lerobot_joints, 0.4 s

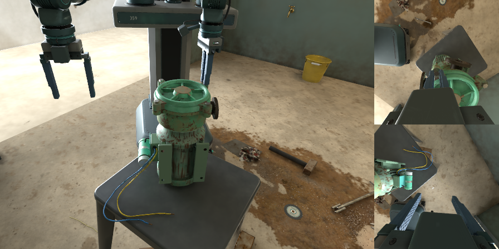R joints 17 132 168 0 -90 -17, 722 -372 801, 0 0 -100, 0 -100 0, 80. L joints -15 112 118 0 -90 115, 659 8 801, -1 0 -100, 98 18 -1, 12. Torso joints 551. Camera 1332 -195 1106, -80 18 -57, 19 98 5
{"right_j1.pos": 16.7, "right_j2.pos": 132.5, "right_j3.pos": 168.0, "right_j4.pos": 0.0, "right_j5.pos": -90.0, "right_j6.pos": -16.7, "right_grip.pos": 100, "left_j1.pos": -14.8, "left_j2.pos": 111.9, "left_j3.pos": 118.1, "left_j4.pos": 0.3, "left_j5.pos": -90.3, "left_j6.pos": 115.0, "left_grip.pos": 15, "t1.pos": 550.7}

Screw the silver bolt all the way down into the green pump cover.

{"right_j1.pos": 16.7, "right_j2.pos": 132.4, "right_j3.pos": 168.0, "right_j4.pos": 0.0, "right_j5.pos": -90.0, "right_j6.pos": -16.7, "right_grip.pos": 100, "left_j1.pos": -14.7, "left_j2.pos": 111.6, "left_j3.pos": 117.6, "left_j4.pos": 0.3, "left_j5.pos": -90.1, "left_j6.pos": 64.6, "left_grip.pos": 0, "t1.pos": 550.8}
